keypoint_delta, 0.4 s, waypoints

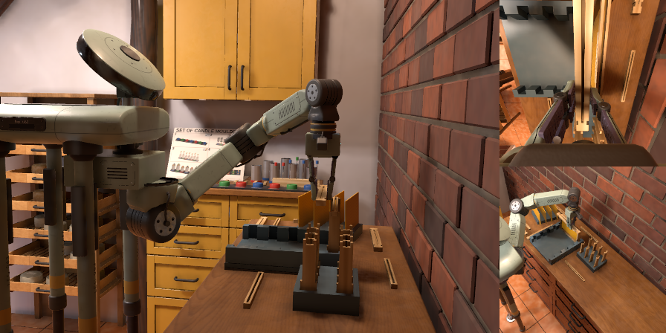R 185 219 1293, 2 100 0, 99 -2 -17, 23. Base. Camera 411, 0 12 99, 100 -2 0

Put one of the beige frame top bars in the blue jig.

R477585515519499496473501504 B500500500
